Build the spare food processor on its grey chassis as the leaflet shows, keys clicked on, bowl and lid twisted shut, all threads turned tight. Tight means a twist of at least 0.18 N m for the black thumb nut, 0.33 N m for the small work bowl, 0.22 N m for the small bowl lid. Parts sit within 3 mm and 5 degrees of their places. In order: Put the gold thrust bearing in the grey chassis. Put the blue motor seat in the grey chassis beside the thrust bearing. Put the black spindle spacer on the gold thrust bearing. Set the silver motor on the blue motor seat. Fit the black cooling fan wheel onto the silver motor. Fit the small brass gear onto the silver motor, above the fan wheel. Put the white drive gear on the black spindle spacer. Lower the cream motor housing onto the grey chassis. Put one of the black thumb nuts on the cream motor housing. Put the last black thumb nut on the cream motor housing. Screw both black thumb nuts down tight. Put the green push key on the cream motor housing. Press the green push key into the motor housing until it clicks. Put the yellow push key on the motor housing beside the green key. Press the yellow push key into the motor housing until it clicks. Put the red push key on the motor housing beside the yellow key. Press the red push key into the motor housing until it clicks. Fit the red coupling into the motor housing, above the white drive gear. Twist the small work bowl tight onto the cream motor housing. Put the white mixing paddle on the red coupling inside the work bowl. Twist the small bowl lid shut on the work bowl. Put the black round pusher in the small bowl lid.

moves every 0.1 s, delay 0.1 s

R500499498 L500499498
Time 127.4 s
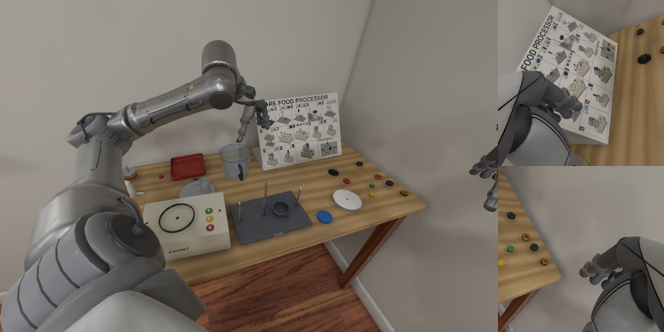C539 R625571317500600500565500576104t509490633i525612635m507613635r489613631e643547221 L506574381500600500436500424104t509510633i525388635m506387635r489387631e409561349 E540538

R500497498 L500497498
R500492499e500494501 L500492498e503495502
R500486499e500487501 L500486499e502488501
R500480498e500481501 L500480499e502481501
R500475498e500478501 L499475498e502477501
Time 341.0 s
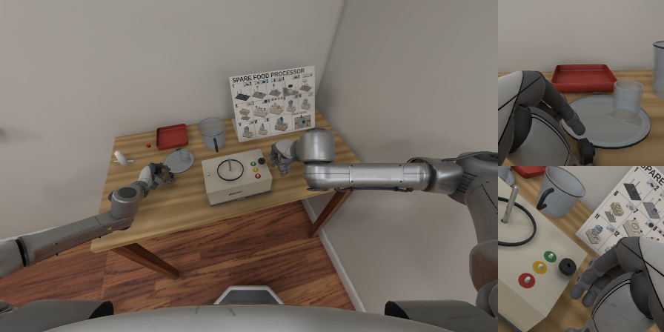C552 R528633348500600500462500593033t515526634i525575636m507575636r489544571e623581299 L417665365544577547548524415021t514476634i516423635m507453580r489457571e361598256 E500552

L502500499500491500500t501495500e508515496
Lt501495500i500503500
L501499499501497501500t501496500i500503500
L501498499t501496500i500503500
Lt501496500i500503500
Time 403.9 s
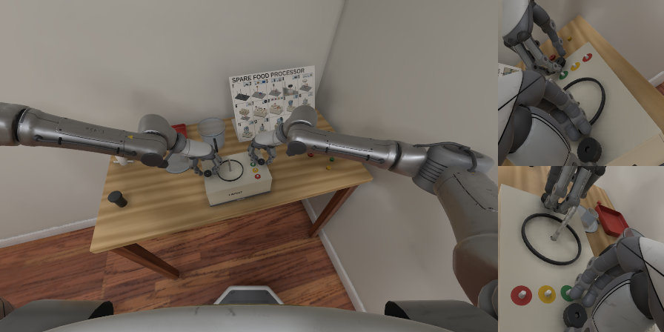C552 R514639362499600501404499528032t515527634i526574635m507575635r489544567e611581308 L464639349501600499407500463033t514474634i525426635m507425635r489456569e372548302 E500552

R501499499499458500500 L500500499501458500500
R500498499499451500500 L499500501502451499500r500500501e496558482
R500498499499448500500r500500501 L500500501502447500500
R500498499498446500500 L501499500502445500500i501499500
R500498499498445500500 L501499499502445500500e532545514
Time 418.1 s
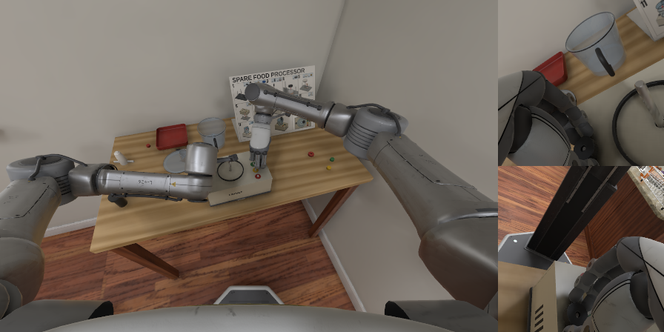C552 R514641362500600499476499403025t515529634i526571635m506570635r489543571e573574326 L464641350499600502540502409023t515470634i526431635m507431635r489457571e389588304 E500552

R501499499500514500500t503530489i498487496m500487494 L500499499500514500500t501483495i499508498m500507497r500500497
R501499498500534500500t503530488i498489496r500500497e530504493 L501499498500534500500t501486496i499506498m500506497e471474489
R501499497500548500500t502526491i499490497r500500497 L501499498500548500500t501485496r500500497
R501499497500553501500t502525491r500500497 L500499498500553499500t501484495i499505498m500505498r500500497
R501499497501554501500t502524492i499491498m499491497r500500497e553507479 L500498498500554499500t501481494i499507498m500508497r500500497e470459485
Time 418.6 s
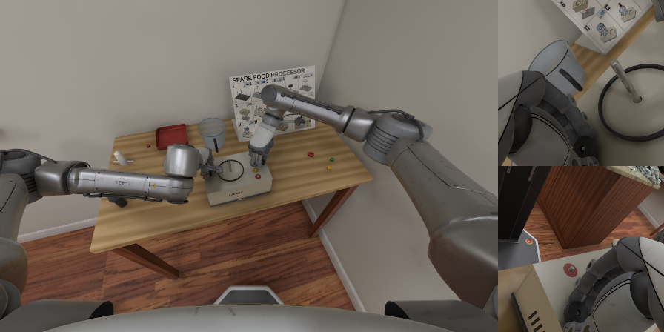C552 R514641363500600499423500436018t516532634i525567634m507566633r489543566e591577320 L464641349499600501479501402018t516468634i525434634m507433634r489457567e375576298 E500552

R501499497501555501500t502521493i499493498m499493498r500501497 L500498499500555499500t501482495r500500497
R501499497501552502500t501517495i499495499m500495499r500501497 L500499499500551499500t501483495r500499497
R500499497501545502500t501514496i499497499m500496499r500501497 L501499498500545498500t501484495r500499497e506448516
R500499497500540502500t500509498i499498500m500498500r500501498e519522479 L501499498499541498500t501486496i499506498m500507498r500499497
R500499497500532502500t500508498i500499499m500499499 L501498499499531499500t500487496i499505499r500499498e527441529
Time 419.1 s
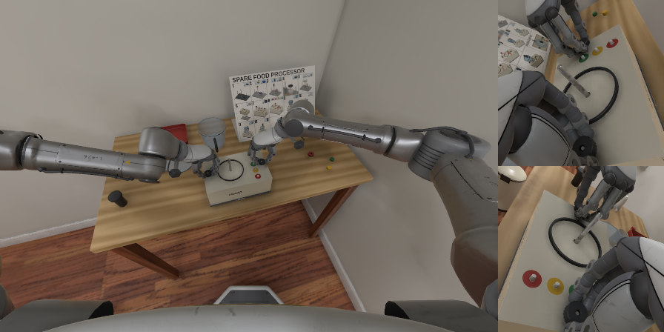C552 R514641363500600500402500519019t515531634i525567635m506566634r489545561e610581309 L465641349501600501410501457018t516468634i525434634m507433634r489456562e373548302 E500552

R500499497501523502500t500507498r500502499 L502498499499521499500t500487497i499504499
R499499498502517501500t500507498m500498499 L504500496499517499500t500488497m500505498r500498499
R499499499501515501500t500510498m500495499 L502499499500515500500t500488497i500503499m500504499e567438537
R500499499501515500500t501517495i499496499m500492497r500500501 L500498501501514501500t500489497i500501500m500503499e564451530
R500499499501516500500t502523493i499493498m499490496 L501497500500515501500t500490498e542478519
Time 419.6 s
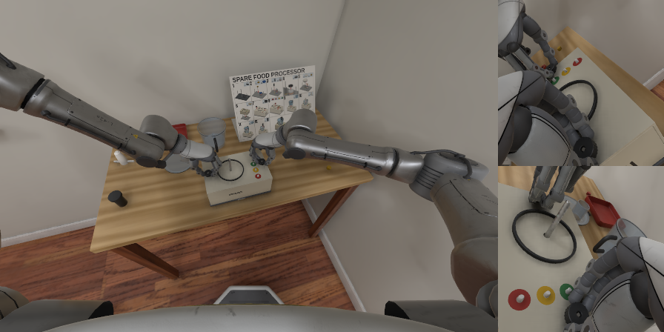C552 R514641363499600501414499552019t516532634i525567634m507568635r489547560e611590304 L464641349503600501401503488019t515469634i526434635m507433635r489453560e396521317 E500552

R499499499500517500500t502520494 L501498499500516501500t500492498m500503499e522496511
R499499499500523500500t501518495r499500499 L501499499499523501500t500493498i499502499m500501499e516506510
R499499499501531500500t501516495i499495499m500490496 L501499498499531501500t500495499i500501500m500501500e520511513
R500499499501536500500t501514496i499497500m500491497 L500500497499537501500t500495499m500499500r500501502e526511515
R500499499500543500500t501513497i499498500m500493498 L501500498499543500500t500493498i500502499m500502499e527517516
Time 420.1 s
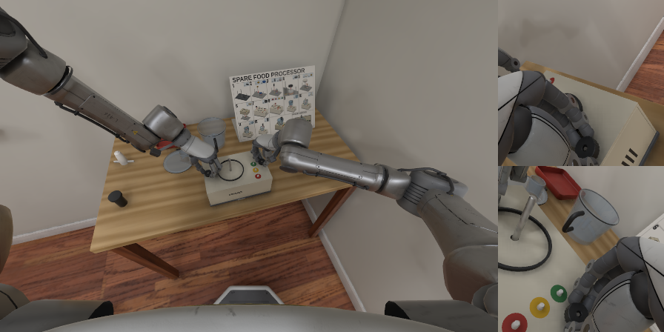C552 R514641363499600501448499585018t516533634i526566634m507568635r488547560e606602299 L464641349502600501407502536020t515469634i526433635m507432635r489454561e406522322 E500552

R500499499500548500500t500510497i499499500m500494498 L501500499499547501500t500494499e523526515
R500499500501534499500t500507498i499499499m500496498e466523499 L500500499499533502500t500493499
R500499499501514499500t500505499i499500500m500497499 L500501499499514501500t500491498i499503499
R499499498t500505499m500499499r501499501 L501500498t500490498i499505499m500504499r500500499
Rt500508499i500498500m500497499r501499502 Lt500491498
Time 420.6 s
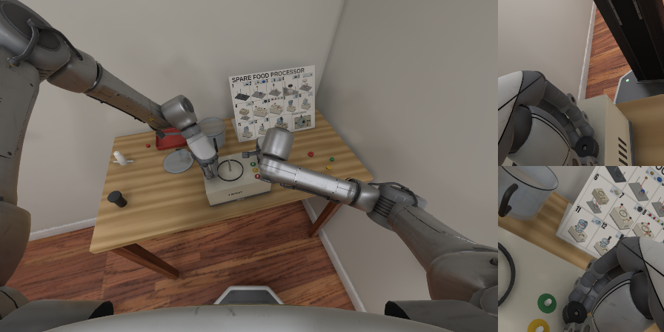C552 R514641363499600501492498600020t515531634i525568635m507567635r489546560e594612298 L464640349502600499433502574019t515468634i526433635m507433634r489454562e411528325 E500552

Rt500506499i500497499m500497499r500500501 Lt500493498i499504499m500502499e500506501
R499499499500499499500t500502500i500499500m500499500r499501499 L501500498500499501500t500497499i500501499m500500499
R499499499500496499500t500499500i500501500m499500500 L500500498500495500500t500499500i500499500m500499500r500500501e492509499
R499497499500478500500m500501500 L500497498500478500500t500500499i500498500e471509490
R499494499500458500500t500499500i500502500 L500494499500458500500t500500499m500498500
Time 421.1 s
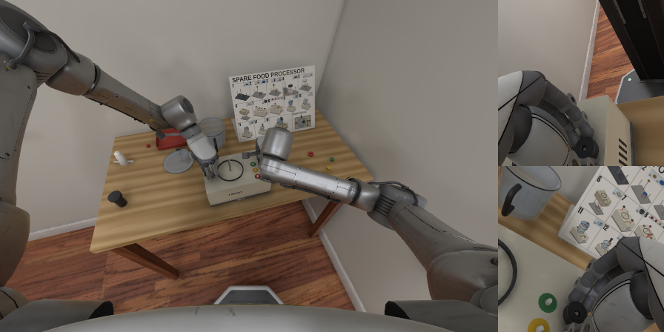C552 R514641363500600501478499598022t515530635i525569635m506568635r488547560e597609298 L464640349501600499423501563022t515470634i526432635m507433634r489454562e405530323 E500552

R500494498500448500500t500499499m501501500 L501495499500448499500t500500499i500498500m500498500
R501496498500445501500t500498499i500503500m500503500 L501496498501446499500t500502500i500497500m500497500
R502498498499445501500t499496500i500505500m500506500r501499503 L500498499501445500500t499504500i500495500m500494500r500501502
R502498500499446501500i500504500m500506500r501499505 L500499500501445499500t499504501i500495501m500495501r500502505
R502498501499447501500t500498500r501499506e492457527 L500499500501446499500t500502501m500496501r500501506
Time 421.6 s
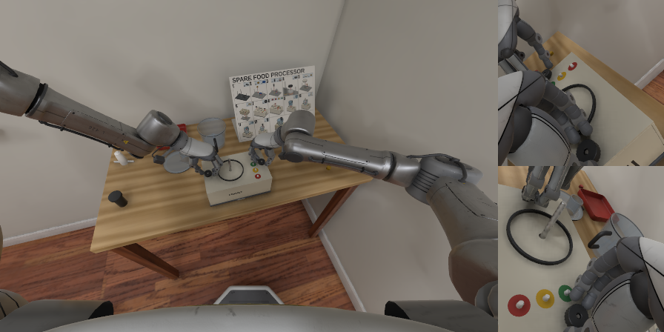C552 R514640362501600501406500535032t515526634i525574635m507574635r489546563e611585307 L464639349501600500404501470031t515474634i525427635m507426635r489455565e384531311 E500552

R501498501498448501500i500501500r500499506 L499499499501447500500i500498500r500501506
R500497499498447501500r500499505 L499499499501447500500e489530494
R500496499498446501500r500498504 L500499499502446500500
R500497498498445501500 L501499499502445500500r500500501e516527516
R500498498499445500500 L500500499501445501500
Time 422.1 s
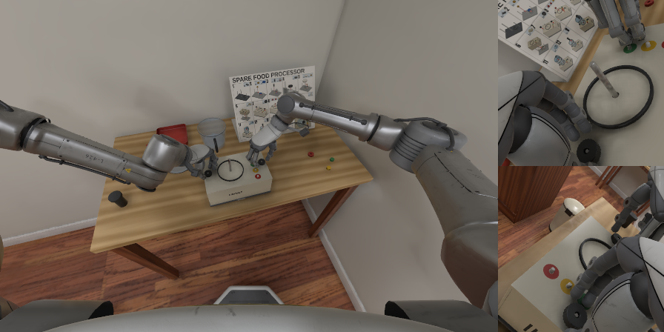C552 R514640362499600500419499441033t515526634i525575635m507575635r489543570e594576320 L464640350502600501473501404033t514474634i525425635m507425635r489456571e381545310 E500552

R500501499499445499500r500500501 L501502499500446501500e538523528
R500503499499446499500 L501504498500448502500
R500502499499463499500 L501503498501464502500
R500500498 L501501498501485502500
R501499497500497498500 L501499498
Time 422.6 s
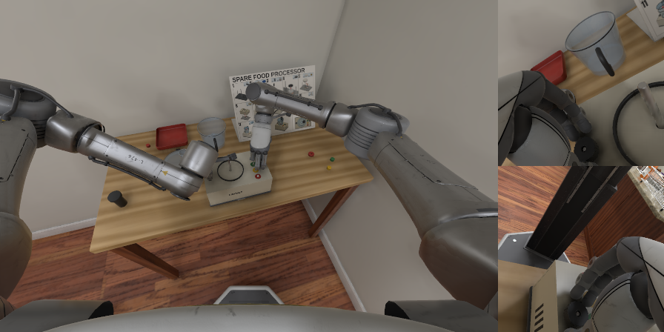C552 R514641362499600498479498402033t515526634i525575635m507575635r489543571e573574325 L464641349501600501544501410033t514474634i525425635m507425635r489456571e394555318 E500552

hold
Rm500499500 Lt500498500m500501500
R500499499t501504500i500496500m500496500 L501500499500500501500t501494500i500503500m500505500
Rm500495500 Lt501494500i500504500
Rt501504500i500496500m500495500 L500499499t501494500m500505500
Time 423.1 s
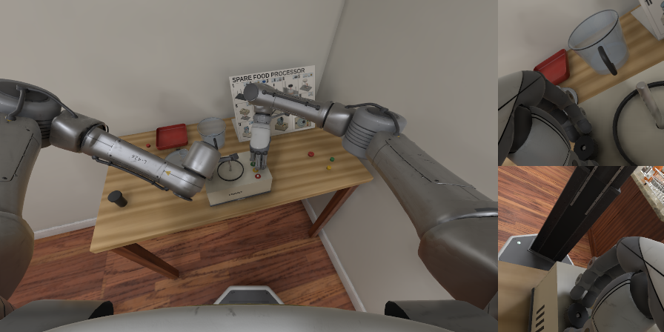C552 R514641362500600498480499402027t515529634i525572635m507572635r489543571e572573326 L464641349499600501544502410026t515470635i525427635m507429635r489456571e395555319 E500552

Rt501503500i500496500m500495500 Lt500499500i500504500m500505500
Rt500499500i500496500m500495500 Li500504500m500505500
Ri500496500m500495500 Lt500500499i500504500m500505500
Ri500496500m500498500 Li500504500m500500499
Ri500496500m500501500 L501499499i500504500m500499499
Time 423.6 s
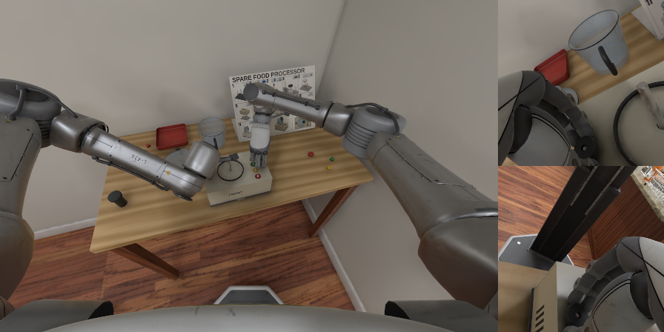C552 R514641362500600498480499402022t515528634i525566635m507567636r489543571e572573326 L464641349499600502544502410022t515471634i526433635m507433636r489456571e395555319 E500552

Ri500496500 Li500504500
Rt500503500i500499500m500498499 Lt501490498i499503499m500506498
Rt501513497i499495498m500492497r500500498 Lt502480495i498508497m500511497r500500497
Rt501517496i499493497m499491497r500500497 Lt502480495
Rt501516496i499492497r500500497 Lt502478493i499509497m499511496r500500497
Rt501519494i498491497m499490496r500500497 Lt502479493r500500497
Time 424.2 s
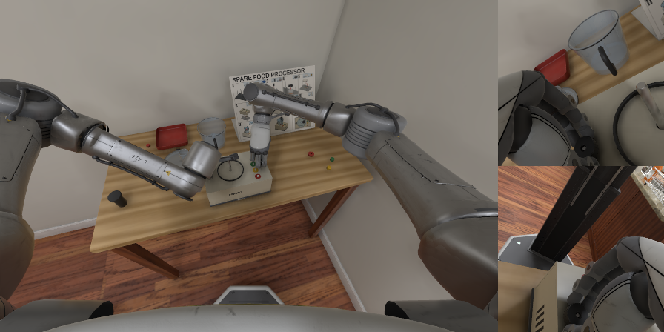C552 R514641362500600498480499402018t515530634i526564635m507566635r489543569e572574326 L464641349499600501544502410018t515469634i525434635m507434635r489456568e395555319 E500552

Rt501520494i498491497r500500497 Lt502479493r500500497
Rt502521493i498489496m500489495r500500497 Lt502479493m500511495r500500497
R500499499500501501500t501521494r500500497 L500499499500501500500t501479493r500499497e501496501
R500499498500514500500t501521494r500501497 L500499499500514500500t501479493r500499497e492491496
R501499498501531500500t501521494r500501497 L501499499500531500500t501479493i498509496r500499497
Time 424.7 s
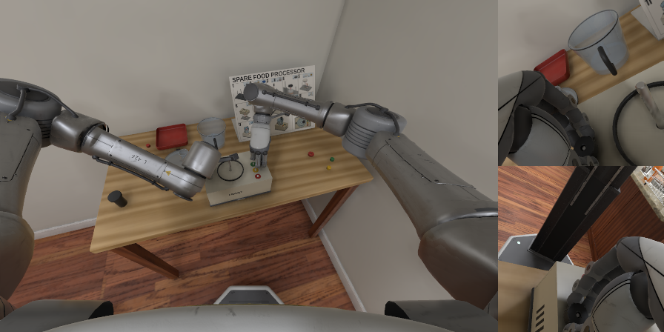C552 R514641362500600498477498403018t515531634i526564635m507566635r489543564e574574325 L464641349499600501542502409018t515468634i526435635m507434635r489456564e394553318 E500552

R501499498501540500500t501523492m499488495r500501497e538506490 L501498499500540500500t502475492i498511496m499512495e471485482
R501499498500541501500t502526491i497488496m499487495r500501498 L501498499500541499500t502472490i498512496m499513494r500499498
R501498499500529502500t502529489i497488495m499486494 L500498499500529499500t503470488i498513495m500514493
R500498499500513501500t503531488i497487495m499485493r500502499 Lt503470488m500513494r499498499
R500499499t502530488 L501499499500503499500t502471489i498515494
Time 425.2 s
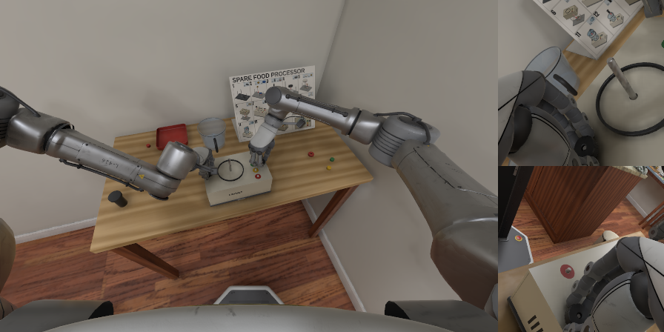C552 R514641362500600499427499432017t515531634i526562635m506565635r489545561e590577321 L464641350500600501484501401017t516467634i525434635m506435635r489454560e383548311 E500552

R500499499500501501500t502530489m500485493 Lt502472489
Rt502530489 Lt502472489
R500498498500502500500t502530489 L502498499500502500500t502471489
R500499498500515500500t502530488 L502498499500515500500t502471489e495492496
R500499499500531500500t502530488 L502499499500531500500t502471489
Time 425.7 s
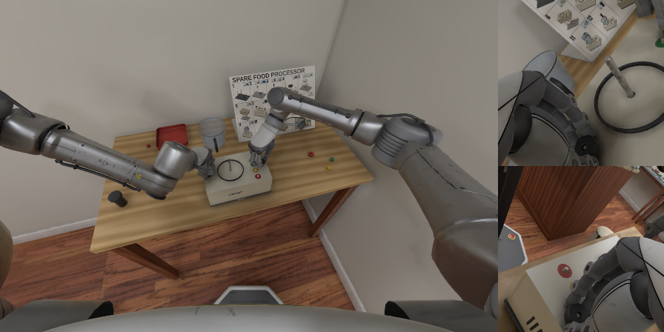C552 R514641362500600499424499435016t515531634i527562635m507565635r489547560e593577319 L464641349500600501480501402016t516468634i526434635m506436634r488453560e382546310 E500552

R501499499501540501500t502530488e535503484 L503498498501540499500t502471489m500511495e489483490
R501499499501542501500t502531488 L502498498500541499500t502471489
R500498499500529501500t502531489 L502498498500528499500t502472489
R500498501501512501500t502529489i497491496m499483492 L502498498500512499500t501472489
R500499502501503501500t502529489m498482491 Lt501473489
